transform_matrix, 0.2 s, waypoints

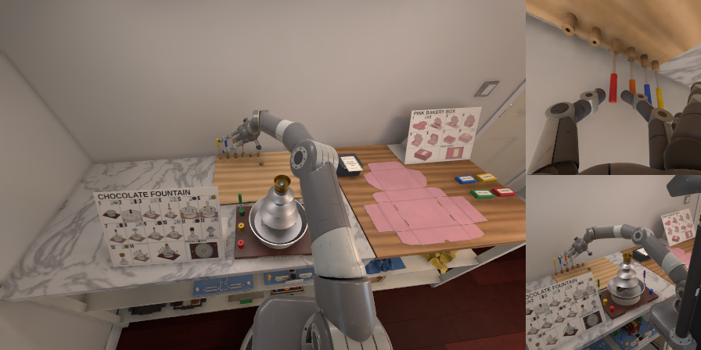R 926 313 146, 54 41 -73, -60 80 0, 26, tips 0 -26 176, 30 125 157, 0 23 178, -30 122 159. Base. Camera 21 160 782, 70 3 -71, 4 -100 0
matrix: -0.588 -0.598 0.545 0.926 -0.435 0.801 0.411 0.313 -0.682 0.005 -0.731 0.146; gripper: 0.026; thumb: 0.000 -0.026 0.176; index: 0.030 0.125 0.157; middle: 0.000 0.023 0.178; ring: -0.030 0.122 0.159
base: 0.000 0.000 0.000

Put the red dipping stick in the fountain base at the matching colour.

matrix: -0.591 -0.591 0.548 0.925 -0.429 0.806 0.407 0.313 -0.683 0.005 -0.731 0.146; gripper: 0.009; thumb: 0.000 -0.018 0.176; index: 0.030 0.124 0.157; middle: 0.000 0.013 0.178; ring: -0.030 0.125 0.157
base: 0.000 0.000 -0.001
